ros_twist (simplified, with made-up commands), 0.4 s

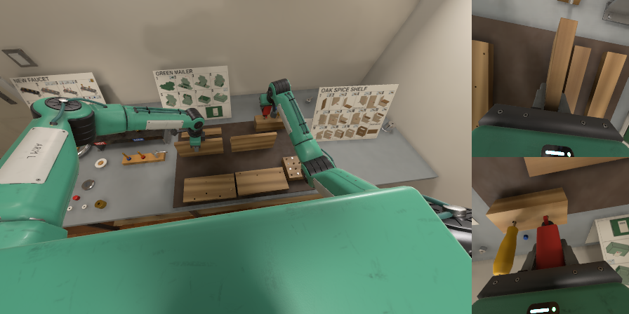R 786 -281 165, 50 -1 -87, 0 100 0, 42. L 631 124 75, 1 15 -99, 100 -3 0, 18. Base. Head -9 58. Camera 125 -11 761, 52 -8 -85, -15 -99 0

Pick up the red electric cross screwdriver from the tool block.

right_twist: {linear: {x: -0.001, y: -0.002, z: 0.090}, angular: {x: 0.00, y: 0.00, z: 0.00}}
right_gripper: {position: 0.032}
left_twist: {linear: {x: 0.000, y: -0.001, z: 0.000}, angular: {x: 0.00, y: 0.00, z: 0.00}}
left_gripper: {position: 0.000}
cmd_vel: {linear: {x: 0.000, y: 0.000}, angular: {z: 0.000}}
head: {pan: 0.00, tilt: 0.00}
